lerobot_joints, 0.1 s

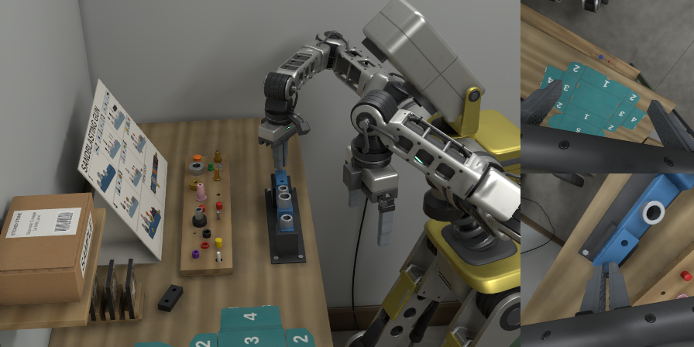R joints 120 84 -110 131 -81 95 -77, 305 -320 110, 0 0 -100, 83 56 0, 6. L joints 147 52 -107 96 128 -115 47, 350 269 355, 0 0 -100, 0 100 0, 110. Torso joints 376. Camera 891 1368 1244, -25 -80 -55, -95 32 -3
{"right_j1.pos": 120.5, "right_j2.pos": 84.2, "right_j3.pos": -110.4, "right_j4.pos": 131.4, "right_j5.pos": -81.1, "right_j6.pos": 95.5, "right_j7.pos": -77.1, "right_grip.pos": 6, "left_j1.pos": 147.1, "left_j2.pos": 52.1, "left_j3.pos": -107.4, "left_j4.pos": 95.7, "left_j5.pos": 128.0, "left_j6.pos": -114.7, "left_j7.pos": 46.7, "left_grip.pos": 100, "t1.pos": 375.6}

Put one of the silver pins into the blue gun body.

{"right_j1.pos": 120.1, "right_j2.pos": 84.3, "right_j3.pos": -110.6, "right_j4.pos": 131.5, "right_j5.pos": -81.5, "right_j6.pos": 95.1, "right_j7.pos": -77.1, "right_grip.pos": 3, "left_j1.pos": 147.1, "left_j2.pos": 52.1, "left_j3.pos": -107.4, "left_j4.pos": 95.7, "left_j5.pos": 128.0, "left_j6.pos": -114.7, "left_j7.pos": 46.7, "left_grip.pos": 100, "t1.pos": 375.6}
